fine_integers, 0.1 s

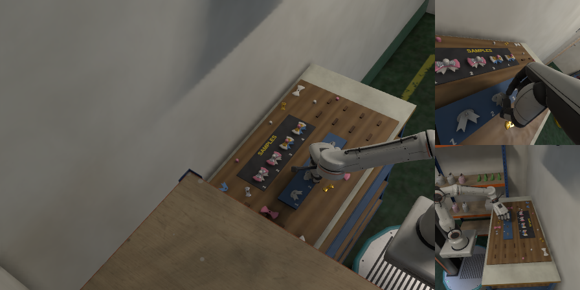R 520 132 885, 6 2 -100, 56 -83 1, 0, tips 24 51 154, 26 82 156, 9 64 89, -14 61 80, -31 60 73. Base. Camera 72 996 2332, 45 -42 -79, -78 -62 -12
51975,13165,88495,-29941,-9248,-993,25,2450,5117,15421,2584,8168,15599,943,6376,8933,-1426,6089,7979,-3108,5960,7255,0,0,0

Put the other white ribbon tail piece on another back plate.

52108,13032,88286,-29927,-9242,-858,0,2509,5591,15205,2660,7730,15384,945,6379,8925,-1462,6064,7988,-3046,5957,7254,0,4,0
